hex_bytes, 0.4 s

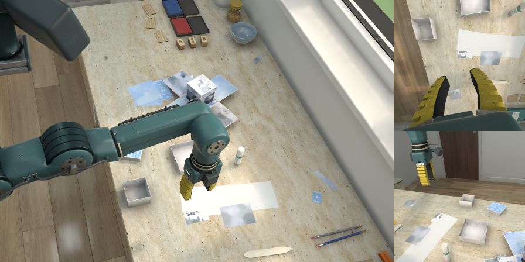R 107 973 574, -1 100 0, 88 1 48, 49. Camera 1168, 9 78 62, 99 -11 0

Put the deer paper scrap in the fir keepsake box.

7AD91482E7F77FAA2B7A0
